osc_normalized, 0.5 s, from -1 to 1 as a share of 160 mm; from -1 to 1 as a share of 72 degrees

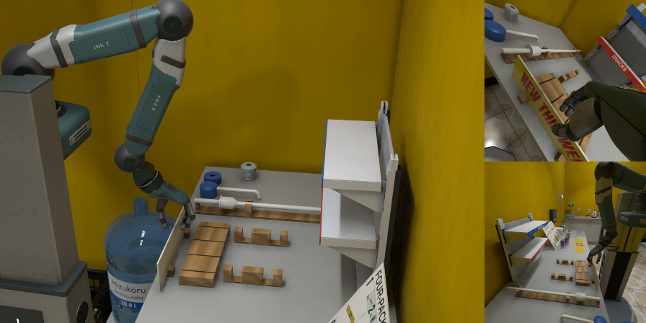R 179 -281 100, -2 6 -100, 34 -94 -7, 27, tips 15 26 124, 21 69 125, 4 69 125. Base. Camera -1116 -729 965, 88 18 -45, 20 -98 0

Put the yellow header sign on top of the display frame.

[0.001, -0.002, -0.268, 0.000, 0.000, 0.000, 0.65, 0.001, 0.046, -0.004, 0.000, -0.048, -0.002, 0.000, -0.042, 0.001, 0.000, 0.000, 0.000]
